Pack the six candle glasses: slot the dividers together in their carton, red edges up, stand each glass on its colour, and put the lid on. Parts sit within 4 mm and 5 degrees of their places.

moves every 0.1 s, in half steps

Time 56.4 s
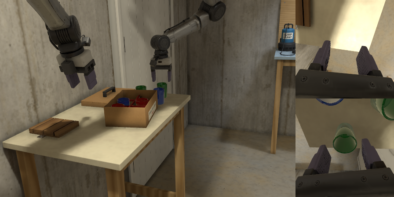C517 R513587601500600500402500521065e581505632 L448556475513595528591500459055e442462397

R500534498
R500526500500500500482
R500514502
R500506502
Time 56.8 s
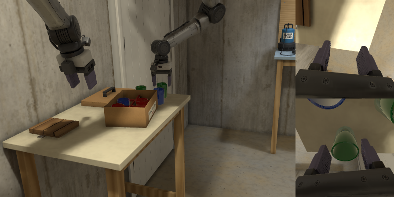C517 R513592601500600500402500521058e580507630 L448556475513595528591500459055e442462397

hold
hold
hold
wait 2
R500474500
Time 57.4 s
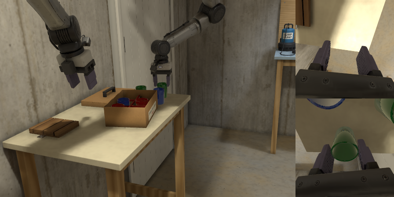C517 R513592601500600500402500521051e580508630 L448556475513595528591500459055e442462397

R497446495
R491428477
R485420453
R480424435
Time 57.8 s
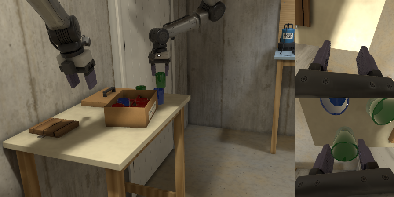C517 R511576594500600501402500521051e580505632 L448556475513595528591500459055e442462397

R474436425
R471454414
R469468405
R468484401
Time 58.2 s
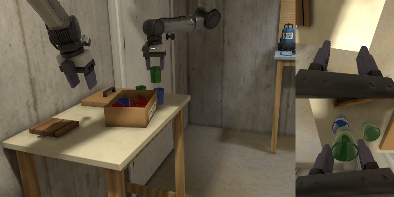C517 R505566575500600501402500521051e573514624 L448556475513595528591500459055e442462397

R466496400
R466500400
R466498398e452548415
R468500399
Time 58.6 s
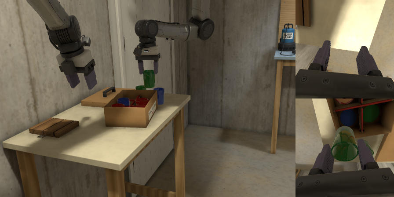C517 R498566554500600501402500521051e562525607 L448556475513595528591500459055e442462397

R468500399
R466500400
R466502400
R468508401
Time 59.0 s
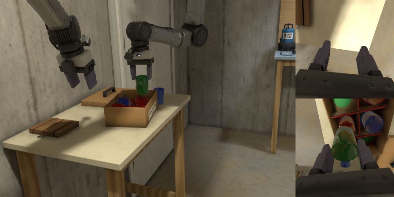C517 R490567532500600501402500521051e551531589 L448556475513595528591500459055e442462397

R469512405
R474512423
R483512446
R492508473
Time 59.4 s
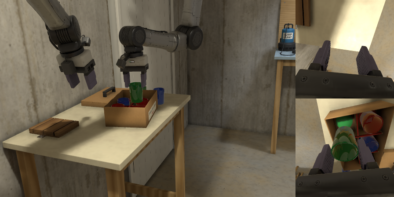C517 R486570517500600501402500521051e543533575 L448556475513595528591500459055e442462397

hold
R500498500
hold
R500504500
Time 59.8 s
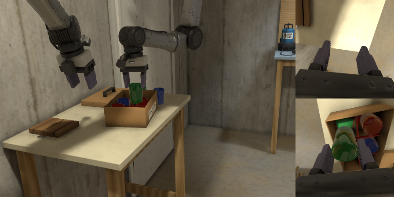C517 R485570517500600500402500521051e542533574 L448556475513595528591500459055e442462397

R500526502
R500550502
R500570500
R500576500
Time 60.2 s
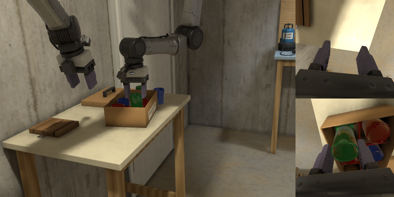C517 R485582517500600501402500521051e543533574 L448556475513595528591500459055e442462397

R500562500
R500544500
R500526500
R500514500500500500510
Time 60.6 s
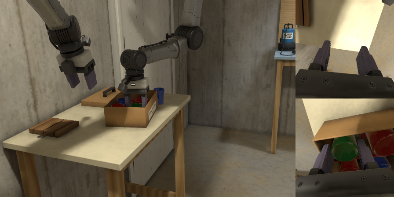C517 R485591517500600500402500521051e543533573 L448556475513595528591500459055e442462397

R500506500500500500504
hold
hold
hold
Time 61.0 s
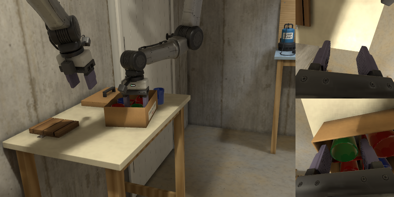C517 R485591517500600500402500521058e543533573 L448556475513595528591500459055e442462397

hold
hold
R500500500
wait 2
R500476500
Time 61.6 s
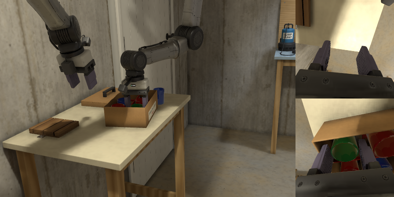C517 R485591517500600500402500521055e543533573 L448556475513595528591500459055e442462397

R501454502
R506450516
R514460535500500498510
R523480562
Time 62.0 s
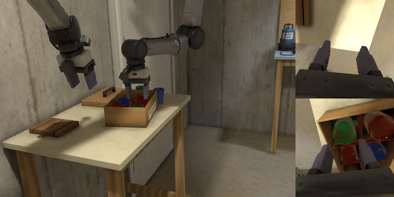C517 R487581522501600500402500521055e545533577 L448556475513595528591500459055e442462397

R530496582
R536504594
R537506596
R536508594
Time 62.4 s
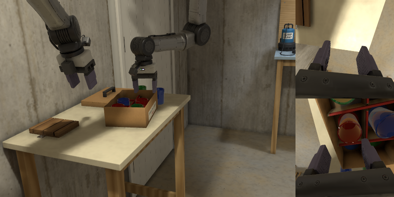C517 R495582542501600500402501521065e555530593 L448556475513595528591500459055e442462397

R536508594
R538508594
R538508594
R536508594
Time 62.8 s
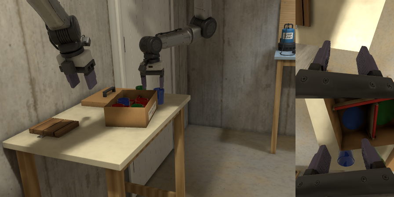C517 R503583562501600500402501521065e565524610 L448556475513595528591500459055e442462397

R532508591
R527508573
R520504553
R510502525
